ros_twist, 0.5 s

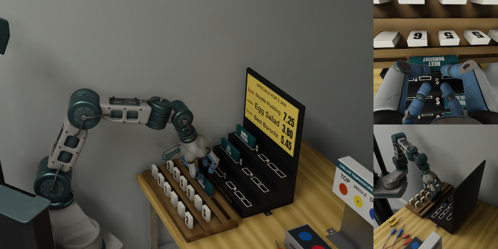R 486 -199 112, 34 -15 -93, 93 17 32, 36, tips 0 -28 158, 27 0 157, 0 27 157, -27 0 157. Base. Camera -806 -851 1101, 76 42 -49, 49 -87 0

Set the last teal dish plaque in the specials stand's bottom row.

twist: {linear: {x: -0.002, y: 0.001, z: -0.012}, angular: {x: 0.00, y: 0.00, z: 0.00}}
gripper: {position: 0.036}
thumb: {thumb_x: 0.000, thumb_y: 0.000, thumb_z: 0.000}
index: {index_x: 0.000, index_y: 0.000, index_z: 0.000}
middle: {middle_x: 0.000, middle_y: 0.000, middle_z: 0.000}
ring: {ring_x: 0.000, ring_y: 0.000, ring_z: 0.000}
cmd_vel: {linear: {x: 0.000, y: 0.000}, angular: {z: 0.000}}
